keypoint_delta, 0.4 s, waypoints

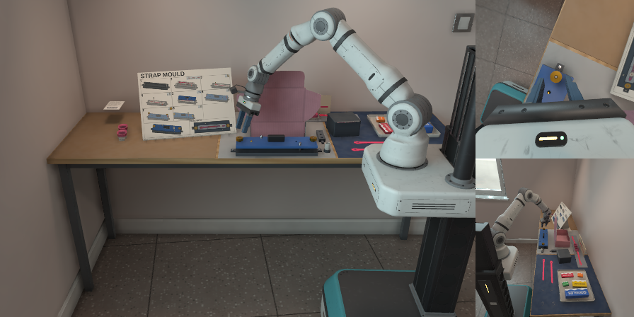R 7 734 1719, -30 94 -16, -46 0 89, 42. Base. Camera 839, -1 45 89, 100 1 0

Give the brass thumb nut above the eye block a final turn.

R493509502503500497498500494 B500500500
